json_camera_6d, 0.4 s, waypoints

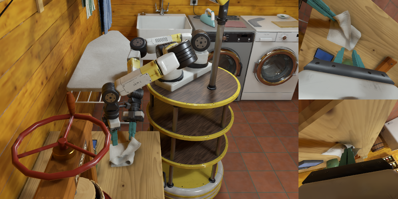R -94 206 1452, -6 93 -37, 97 -3 -23, 2. L -168 195 1298, -1 85 53, 33 50 -80, 31. Camera 986, 1 -85 -53
{"right": {"position": [-0.094, 0.206, 1.452], "rotation": [0.227, 0.375, 0.899, 0.972, -0.034, -0.231], "gripper": 0.002}, "left": {"position": [-0.168, 0.195, 1.298], "rotation": [0.945, -0.170, 0.281, 0.328, 0.502, -0.800], "gripper": 0.031}}

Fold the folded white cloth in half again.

{"right": {"position": [-0.100, 0.204, 1.452], "rotation": [0.585, 0.327, 0.742, 0.810, -0.184, -0.557], "gripper": 0.000}, "left": {"position": [-0.168, 0.195, 1.298], "rotation": [0.945, -0.169, 0.281, 0.328, 0.502, -0.800], "gripper": 0.031}}
